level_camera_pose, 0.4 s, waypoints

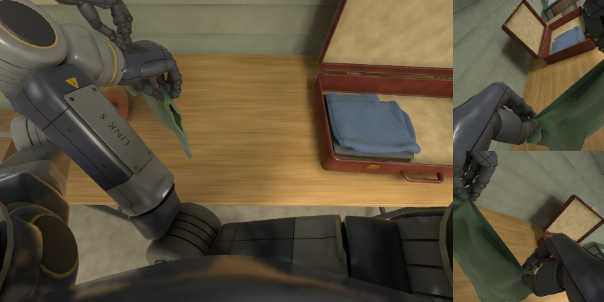R -133 321 300, 8 99 11, 55 -13 82, 3, tips 11 37 124, 18 54 126, 4 57 125, -13 51 122, -27 50 110. L -242 317 457, 13 99 6, -89 14 -44, 0, tips 19 -40 124, 20 -57 127, 4 -52 125, -13 -47 122, -27 -49 109. Base. Head 0 63. Camera 1496, 0 89 45, 100 0 0
R467580325508599511555487582003t500500500i500500500m500500500r500500500l500500500 L440579364513599506411514456000t500500500i500500500m500500500r500500500l500500500 B500500500 E500500

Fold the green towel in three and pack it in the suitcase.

R466580325508599511555487582000t508531486i502481492m501491496r501497499 L439579364t500473487i499524490m501507497r500499500l500499500
